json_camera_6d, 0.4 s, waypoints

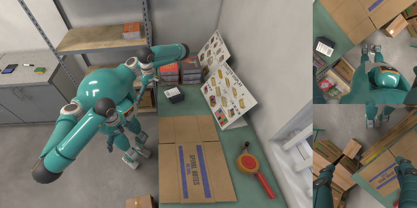R -160 158 742, 9 63 78, 62 -64 45, 126, tips 0 -75 146, 12 74 147, -12 74 147. L -29 -63 858, 8 63 78, -62 64 -45, 126, tips 0 102 126, 12 -102 129, -12 -102 129. Base. Camera 1015, -9 -63 -78
{"right": {"position": [-0.160, 0.158, 0.742], "rotation": [-0.778, -0.443, 0.445, 0.622, -0.642, 0.448], "gripper": 0.126, "thumb": [0.000, -0.075, 0.146], "index": [0.012, 0.074, 0.147], "middle": [-0.012, 0.074, 0.147]}, "left": {"position": [-0.029, -0.063, 0.858], "rotation": [0.778, 0.446, -0.443, -0.623, 0.639, -0.450], "gripper": 0.126, "thumb": [0.000, 0.102, 0.126], "index": [0.012, -0.102, 0.129], "middle": [-0.012, -0.102, 0.129]}, "base": [0.000, 0.000, 0.000]}

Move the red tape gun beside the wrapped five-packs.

{"right": {"position": [-0.161, 0.158, 0.742], "rotation": [-0.778, -0.443, 0.445, 0.622, -0.642, 0.448], "gripper": 0.126, "thumb": [0.000, -0.075, 0.146], "index": [0.012, 0.074, 0.147], "middle": [-0.012, 0.074, 0.147]}, "left": {"position": [-0.030, -0.062, 0.858], "rotation": [0.778, 0.445, -0.444, -0.623, 0.640, -0.450], "gripper": 0.126, "thumb": [0.000, 0.102, 0.126], "index": [0.012, -0.102, 0.128], "middle": [-0.012, -0.102, 0.128]}, "base": [0.076, -0.048, -0.194]}
